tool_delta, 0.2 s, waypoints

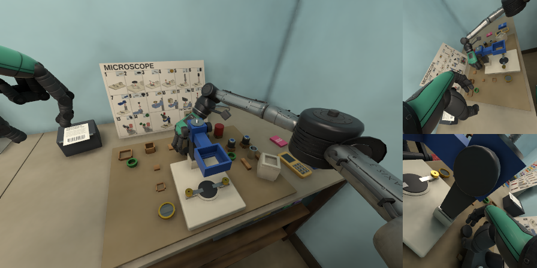R -32 398 429, 0 100 0, -85 0 -53, 35, tips 15 22 125, 24 72 125, 6 73 125, -10 40 66, -21 39 60. L -240 144 195, -1 100 0, -57 0 -82, 39, tips 15 -20 124, 24 -73 126, 6 -74 126, -10 -40 66, -22 -39 59. Base. Head -14 26. Camera 441, 3 61 79, 100 -5 0

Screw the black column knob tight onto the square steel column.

R499500507500500500491t500505500i500495500m500495500r500500500l500500500 L500500500t500500500i500500500m500500500r500500500l500500500 B500500500 E500500
